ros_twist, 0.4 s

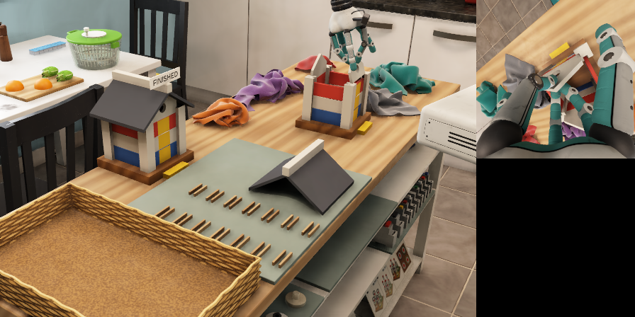R 623 -193 214, -28 -14 -95, 90 31 -31, 4, tips 0 -9 147, 90 -29 145, 6 9 146, -6 8 147, -89 -29 145. Base. Camera -343 1144 696, 66 -60 -45, -67 -74 1

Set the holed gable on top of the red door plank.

twist: {linear: {x: -0.010, y: -0.002, z: -0.001}, angular: {x: 0.07, y: -0.20, z: 0.00}}
gripper: {position: 0.020}
thumb: {thumb_x: 0.000, thumb_y: 0.000, thumb_z: 0.000}
index: {index_x: 0.000, index_y: 0.000, index_z: 0.000}
middle: {middle_x: 0.000, middle_y: 0.000, middle_z: 0.000}
ring: {ring_x: 0.000, ring_y: 0.000, ring_z: 0.000}
little: {little_x: 0.000, little_y: 0.000, little_z: 0.000}
cmd_vel: {linear: {x: 0.000, y: 0.000}, angular: {z: 0.000}}
